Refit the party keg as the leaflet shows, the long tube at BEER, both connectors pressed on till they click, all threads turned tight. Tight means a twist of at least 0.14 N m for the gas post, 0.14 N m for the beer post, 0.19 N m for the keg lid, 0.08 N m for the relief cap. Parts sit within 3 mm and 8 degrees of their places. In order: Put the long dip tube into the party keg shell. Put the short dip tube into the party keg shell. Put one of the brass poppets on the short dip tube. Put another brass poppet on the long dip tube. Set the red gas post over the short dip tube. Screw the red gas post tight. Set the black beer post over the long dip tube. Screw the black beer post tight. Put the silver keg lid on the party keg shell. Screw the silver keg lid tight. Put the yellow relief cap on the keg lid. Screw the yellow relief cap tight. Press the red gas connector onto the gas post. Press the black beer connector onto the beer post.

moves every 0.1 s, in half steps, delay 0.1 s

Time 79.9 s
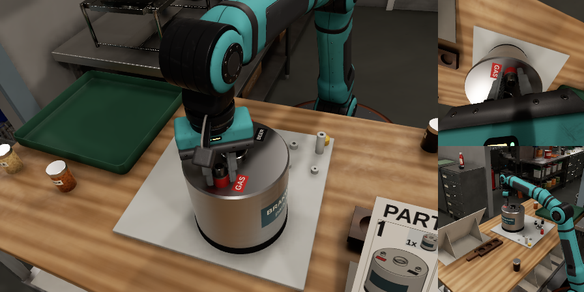C544 R491610343499600500400499495027

hold
R501496502498510499500
hold
hold
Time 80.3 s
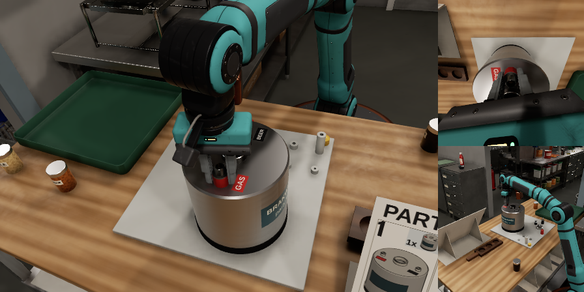C544 R491610343500600500401500515027

R501496502500502500500
R501496502500502500516
hold
hold
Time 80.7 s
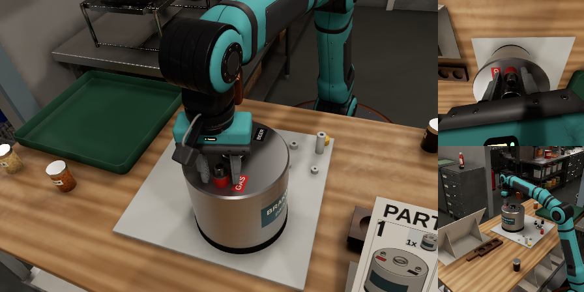C544 R491610343500600500401500516043

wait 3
R499490502
R501478502
R501454502
R501434502500498500500
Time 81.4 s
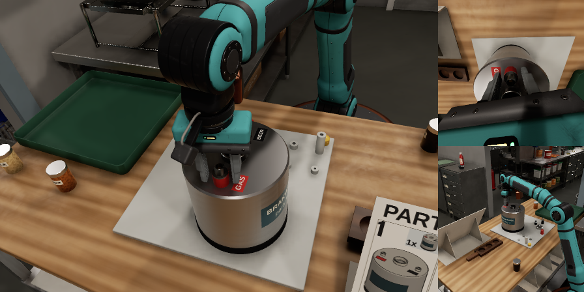C544 R491609343500600500401500516043

R499424510500490500500
R494426519500476500503
R489436538500452500500
R484448556500428500500
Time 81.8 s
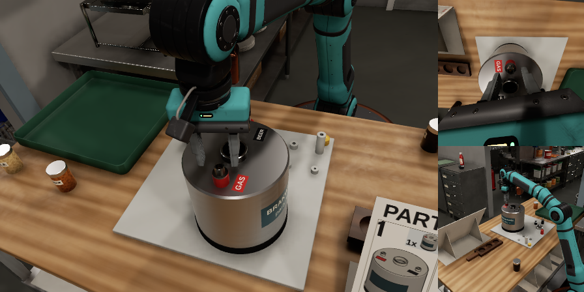C544 R491599344500600500401500511046

R479466577500404500500
R476480589500386500500
R474496596500376500500
R473506598499372502500
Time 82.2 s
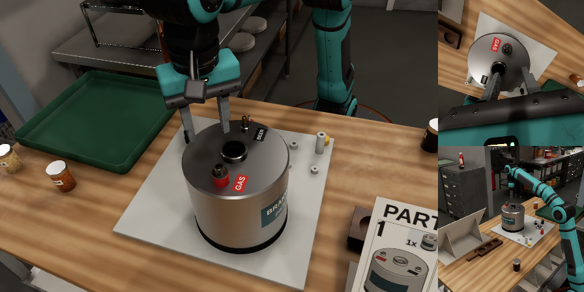C544 R488592355500600500407500464046

R471518598499372502500
R471526600499370502500
R473536598499370502500
R473546600501370502500
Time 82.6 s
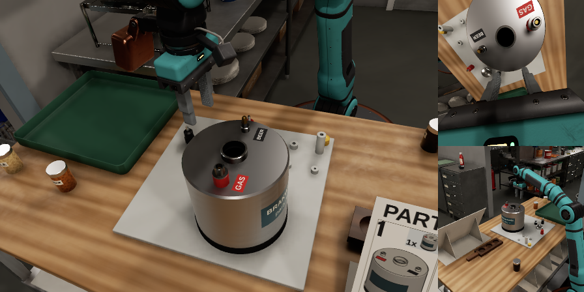C544 R482595373501600499464500407046

R473556598501372502500
R473568598499372502500
R472580596499374502500
R475594593500380500500
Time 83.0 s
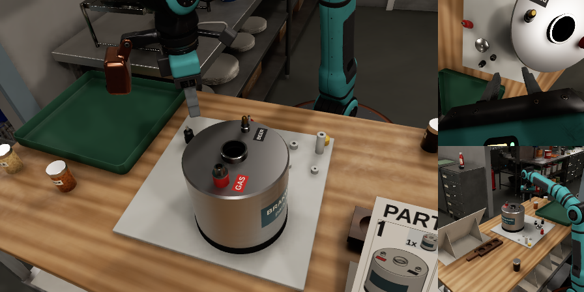C544 R478604386500600500527500404046

R478604581499392502500
R481614572500406500500
R486618556499426502500
R489618543500444500500
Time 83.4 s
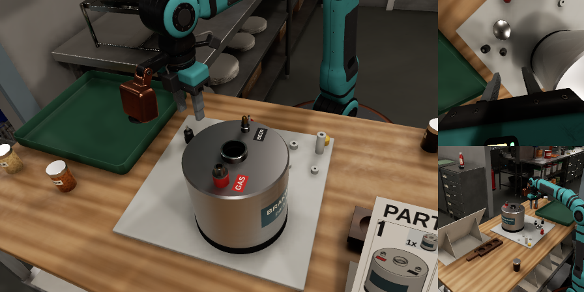C544 R474620400500600500579500439046

R494606527500464500500
R497590518500480500500
R500566508499490502500
R503544505
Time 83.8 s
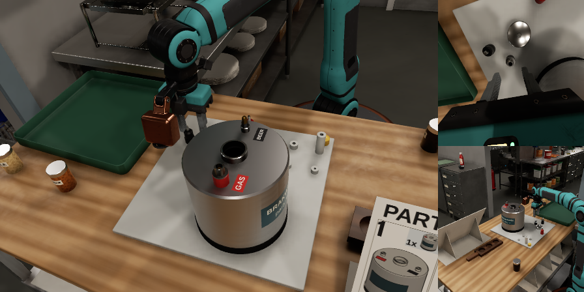C544 R472641406501600500593499462046

R504524501
R502512501
R502504501
hold
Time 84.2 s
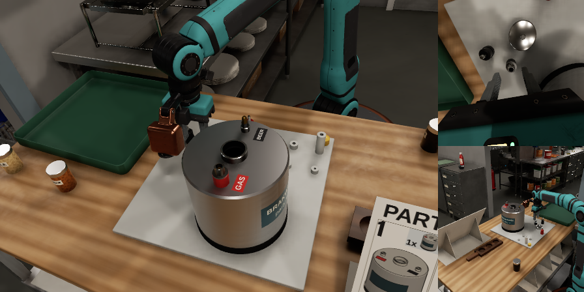C544 R472645406500600499593500464046

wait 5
R502498499
hold
hold
R502506501
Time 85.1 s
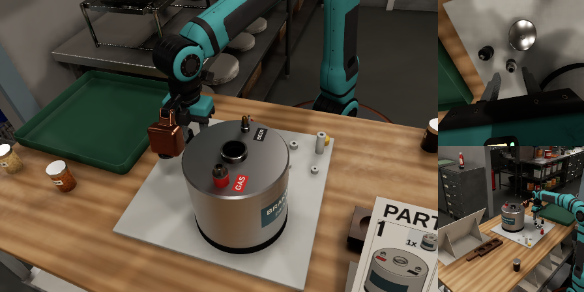C544 R472646406500600499593500463046

R504518501
R504540501
R502556501
R502556501
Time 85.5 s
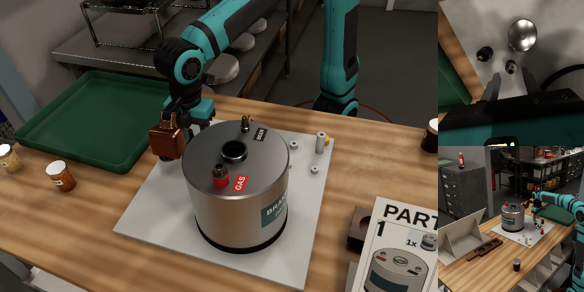C544 R472648406500600500593500463046

R502544501
R502526501
R502514501
hold
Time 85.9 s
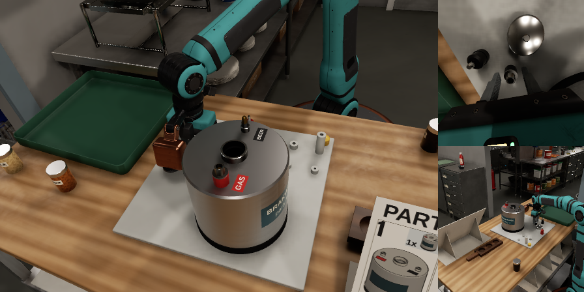C544 R472657406500600500593500463046

hold
hold
R502498501500500500460
R502498501500500500460
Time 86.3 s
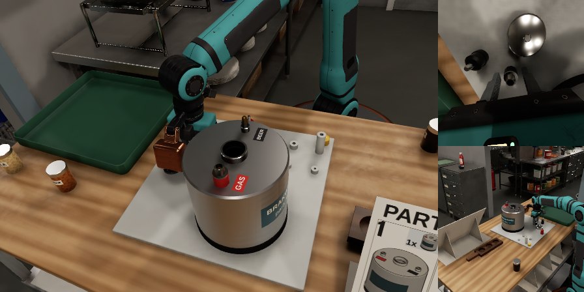C544 R472658406500600499593500463046

R502498501500500500463
hold
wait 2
R502488501
R502474501
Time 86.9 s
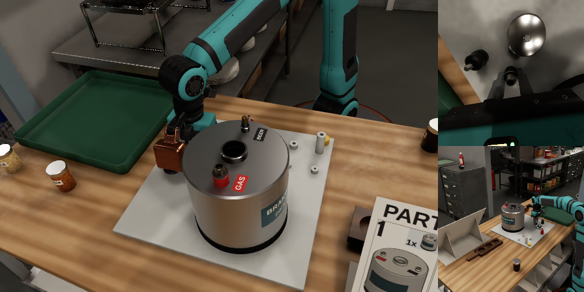C544 R472658406500600500593500463027

R502450501
R502426501
R502398501
R504378501500498500500
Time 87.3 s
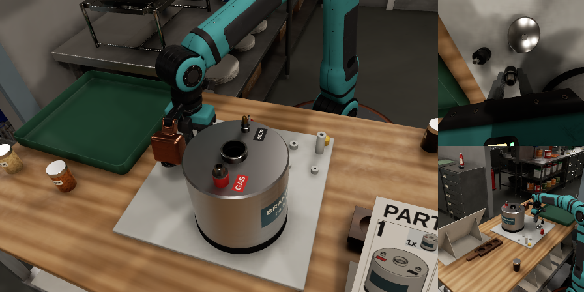C544 R472650406500600499593500463027

R510364495500486500500
R517358486500468500500
R529362473502436501500
R542372462502408501500
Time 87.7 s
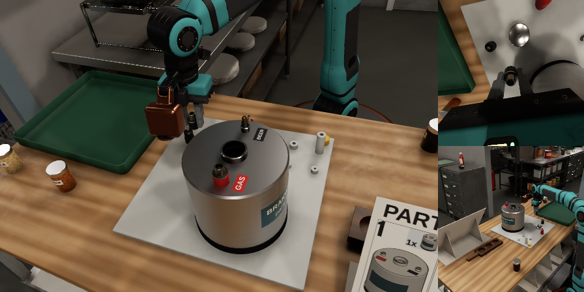C544 R474625404500600499598500478027

R551388453502384501500
R557402448501374498500
R558416446501368498500
R558426444501368498500
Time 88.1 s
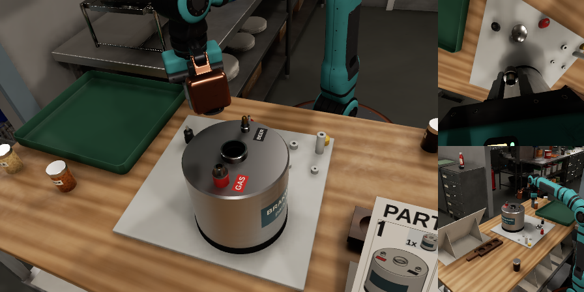C544 R482610397499600500593501536027

R560436445500366500500
R560442445500366500500
R560450445500366500500
R558456446501368498500
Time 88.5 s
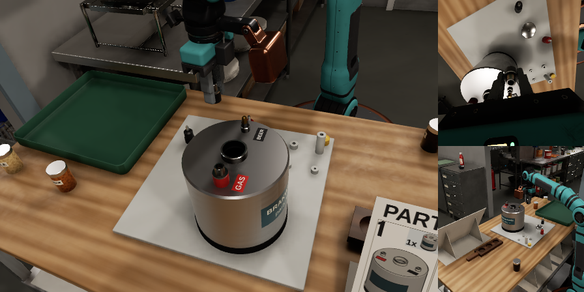C544 R491599388499600500542501591027

R557466448501372498500
R554474451501380498500
R546484457500396500500
R537494465500416500500
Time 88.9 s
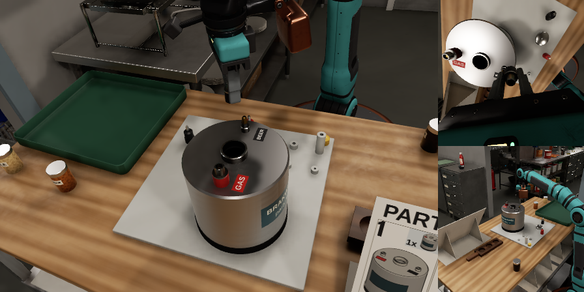C544 R500594379500600500471500596027

R526506476500442500500
R516512488500466500500
R507514496500484500500
hold
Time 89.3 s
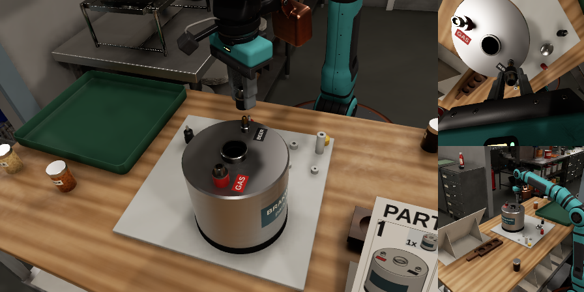C544 R504595375500600500442500581027

R502504501
hold
hold
hold
hold
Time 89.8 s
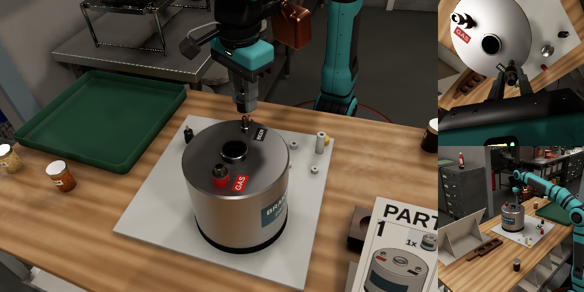C544 R504597375500600500441500581027

hold
hold
R501498504
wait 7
R501506502
R499516502
R499526502
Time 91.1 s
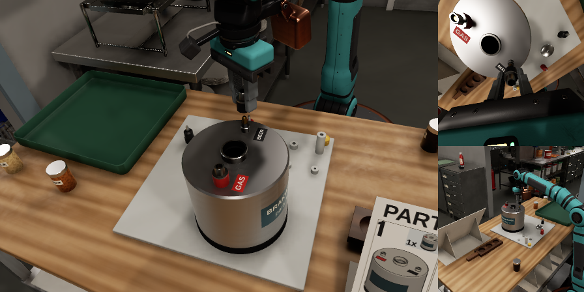C544 R504597375500600500441500581027

R500530500
R502536501
R502538501
R501538502
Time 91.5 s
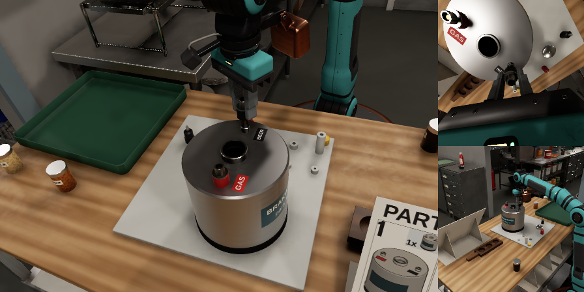C544 R504602375500600500441500581027

R501536502
R501524502
R501516502
hold
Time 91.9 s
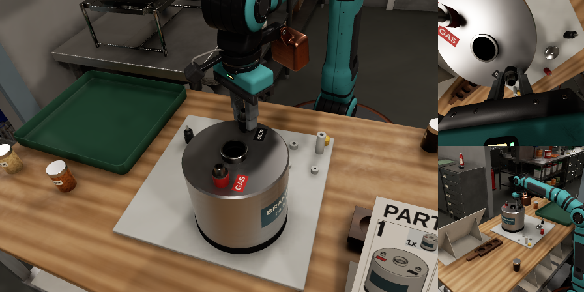C544 R504608375500600500441500581027

hold
hold
R502500501500528500500
R502500501500560500500
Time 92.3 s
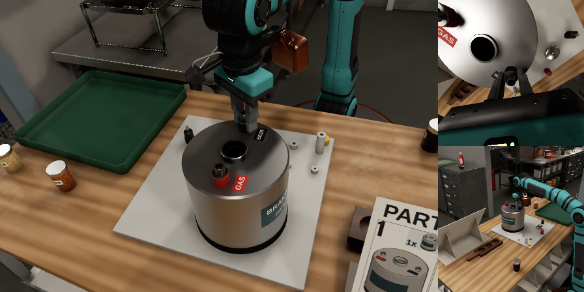C544 R504609375500600500441500581027

R502500501500596500500
R502500501500620500500
R500500500500634500500
R500500500500638500500
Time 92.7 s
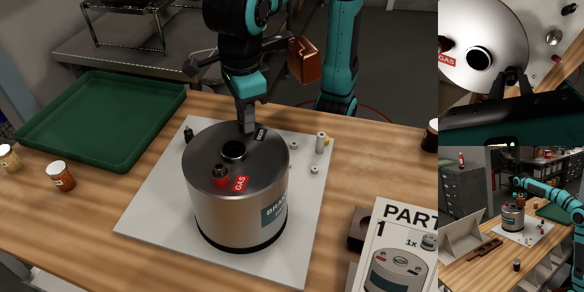C544 R504609375500600500490500600027

R500500500500640500500
R500500500500640500500
R500500500500642500500
R500500500500640500500
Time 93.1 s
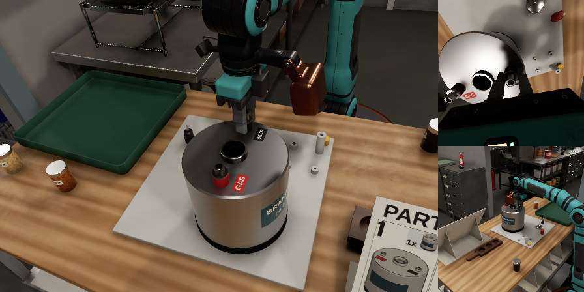C544 R504609375500600500556500583027

R500500500500640500500
R500500500500640500500
R499500502500642500500
R499500502500642500500
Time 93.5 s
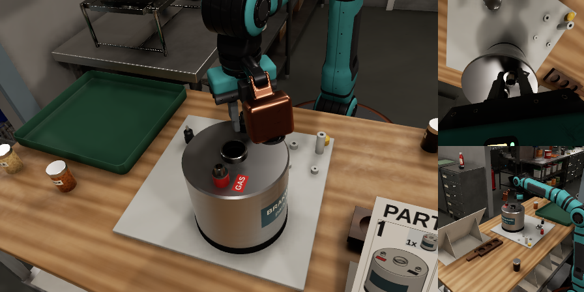C544 R504609375500600500598500518027

R499500502500640500500
R499500502500640500500
R499500502500640500500
R499500502500640500500
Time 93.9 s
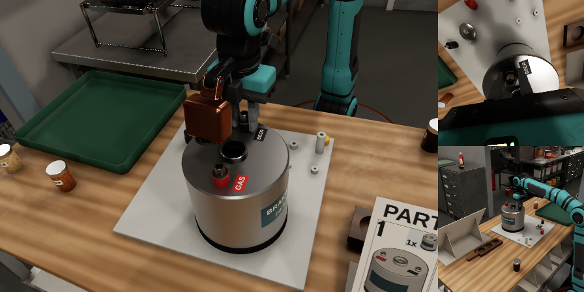C544 R503609375500600500581500442027

R499500502500640500500
R501500502500640500500
R501500502500642500500
R501500502500642500500
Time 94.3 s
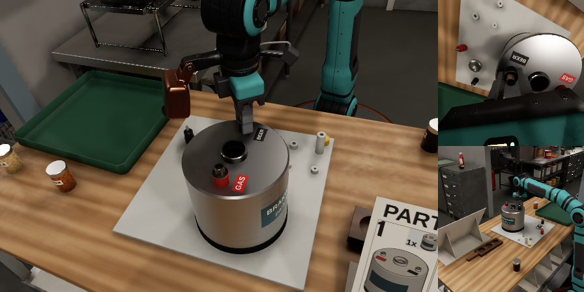C544 R503609375500600500515500401027

R501500502500642500500
R501500502500640500500
R501500502500640500500
R501500502500640500500
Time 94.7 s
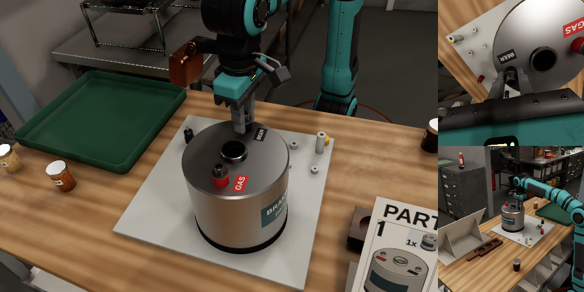C544 R503609375500600500439500421027

R501500502500640500500
R502500501498636499500
R502500501498612499500
R502500501500582500511
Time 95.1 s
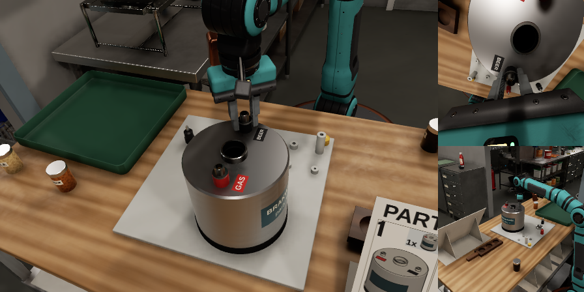C544 R504609375500600500401500488027

R502500501500548500500
hold
hold
R501496502498496499500
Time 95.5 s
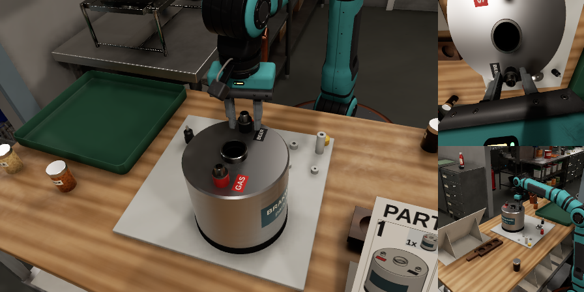C544 R504610375500600500403500525038

R499496502500470500500
R500498500500440500500
R500498500500404500500
R502498501500380500500
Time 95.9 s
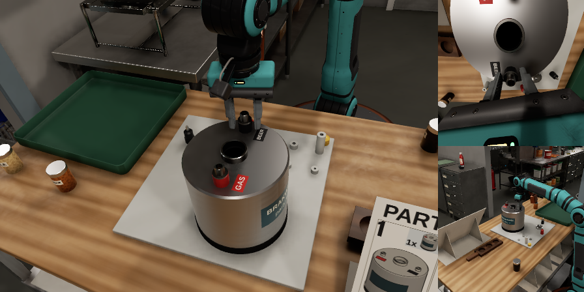C544 R504610375500600500400500506038

R502496501500366500500
R502498501499362502500
R502498501499360502500
R501498502499360502500
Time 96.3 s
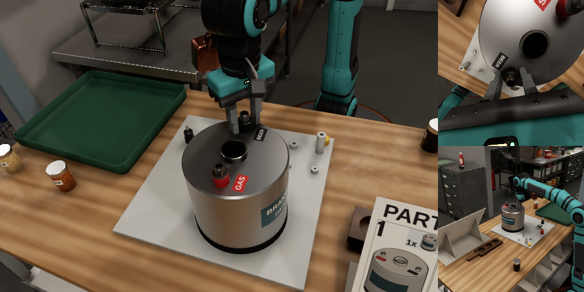C544 R504609375500600500417500444038

R501496502500360500500
R501498502500360500500
R501498502500360500500
R501498502498360499500
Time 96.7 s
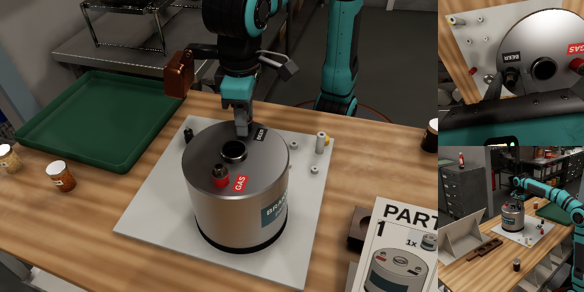C544 R504609375500600500482500402038

R501496502498360499500
R501498502498360499500
R501498502499360502500
R501498502499360502500
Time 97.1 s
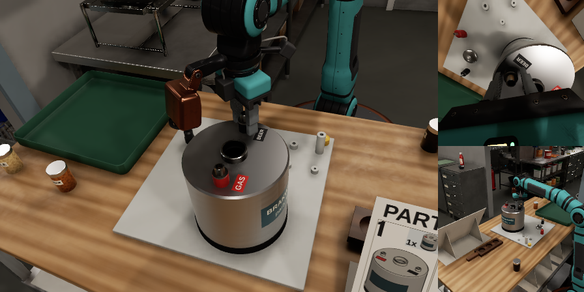C544 R504609375500600500559500419038

R499498502500360500500
R499498502500360500500
R500498500500360500500
R502498501500360500500
